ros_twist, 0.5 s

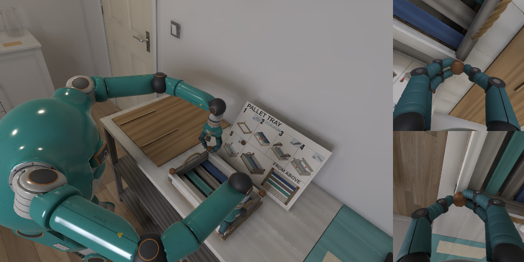R 597 -254 906, 0 -1 -100, 60 80 -1, 17, tips 0 -17 145, 12 16 146, -12 18 147. L 607 130 906, 0 0 -100, -87 50 0, 17, tips 0 17 145, 12 -18 147, -12 -17 146. Base. Camera 363 -626 1683, 17 74 -66, 99 -13 10

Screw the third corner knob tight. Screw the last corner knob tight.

right_twist: {linear: {x: 0.001, y: -0.001, z: 0.001}, angular: {x: 0.00, y: 0.00, z: -0.02}}
right_gripper: {position: 0.002}
right_thumb: {thumb_x: 0.000, thumb_y: -0.013, thumb_z: 0.006}
right_index: {index_x: 0.000, index_y: 0.009, index_z: 0.003}
right_middle: {middle_x: 0.000, middle_y: 0.013, middle_z: 0.005}
left_twist: {linear: {x: -0.001, y: 0.001, z: 0.001}, angular: {x: 0.01, y: 0.01, z: -0.02}}
left_gripper: {position: 0.003}
left_thumb: {thumb_x: 0.000, thumb_y: 0.014, thumb_z: 0.007}
left_index: {index_x: 0.000, index_y: -0.012, index_z: 0.005}
left_middle: {middle_x: 0.000, middle_y: -0.009, middle_z: 0.003}
cmd_vel: {linear: {x: 0.000, y: 0.000}, angular: {z: 0.000}}
